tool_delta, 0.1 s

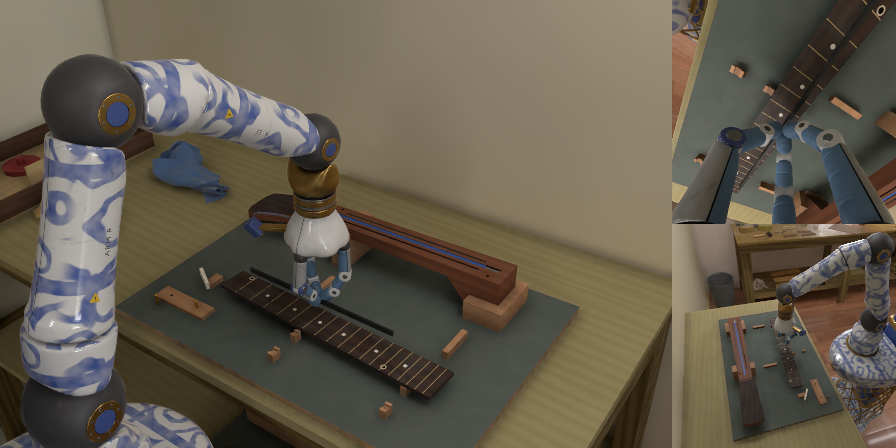R -58 693 912, -2 100 0, 58 1 82, 0, tips 0 -11 146, 6 4 145, -5 3 146. Base. Camera 777, -2 53 85, 100 5 0

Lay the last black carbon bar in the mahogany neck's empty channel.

R489549486499501500499t500511494i486492490m514491491 B500500500
